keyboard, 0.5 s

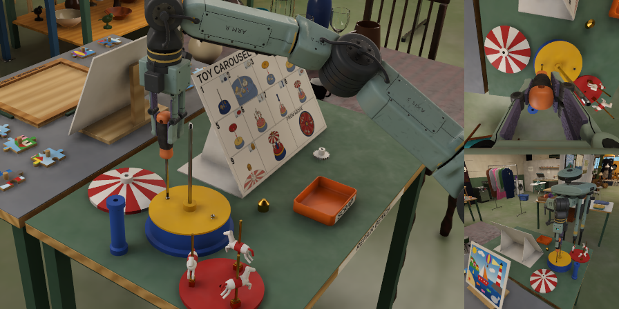R -106 611 1085, 0 100 1, 89 0 -45, 31. Base. Camera 835, 2 52 85, 100 -4 0

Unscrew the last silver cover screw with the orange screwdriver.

> s2 q61 x9
